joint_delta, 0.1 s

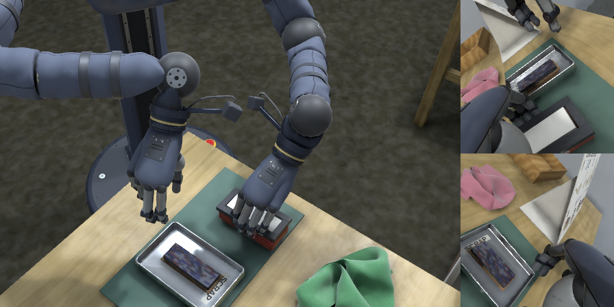R joints 81 23 -90 94 48 -102 112, 584 -111 125, 0 0 -100, 73 -69 0, 50, tips 15 14 124, 24 79 125, 7 79 125, -10 41 66, -22 39 60. L joints 45 13 -34 73 58 -74 -32, 611 39 44, -3 -8 -100, -47 88 -6, 57, tips 16 -8 125, 21 -80 126, 4 -80 125, -12 -79 121, -27 -76 109. Torso joints 682. Base. Camera 1122 -214 867, -61 25 -75, 38 93 0

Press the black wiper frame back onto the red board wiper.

R500500500500500500500499t500500500i500500500m500500500r500500499l500500500 L505495498489500499500485t499480498i500509499m500507499r500502501l500500500 B500500500
